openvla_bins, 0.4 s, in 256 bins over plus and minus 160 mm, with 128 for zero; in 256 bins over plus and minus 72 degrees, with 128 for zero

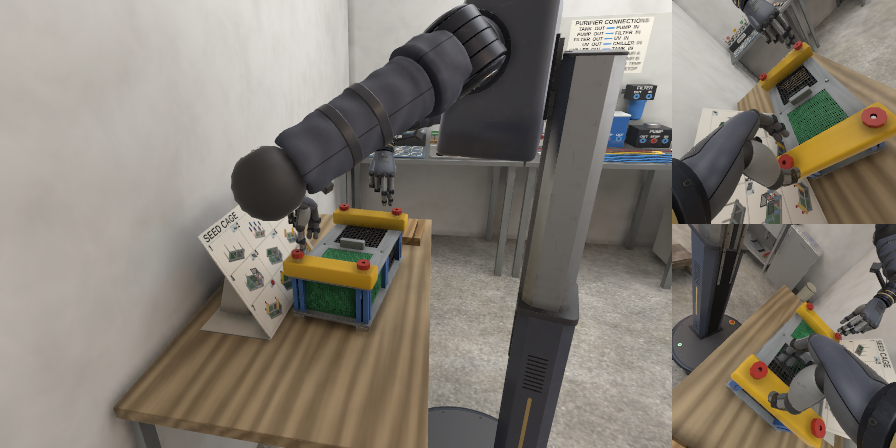R 156 -80 1242, 3 92 39, -15 39 -91, 50, tips 15 14 124, 24 80 126, 6 80 125, -10 40 66, -21 39 60. L -69 37 991, 4 92 39, -31 39 -87, 50, tips 16 -14 125, 23 -80 126, 6 -79 125, -10 -41 66, -21 -39 59. Base. Camera 647, -3 -92 -40

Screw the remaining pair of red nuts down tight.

148 136 123 127 120 124 135 128 128 128 128 128 128 128 128 128 128 128 128 128 128 128 109 131 137 128 120 124 133 128 128 128 128 128 128 128 128 128 128 128 128 128 128 128 128 128 128
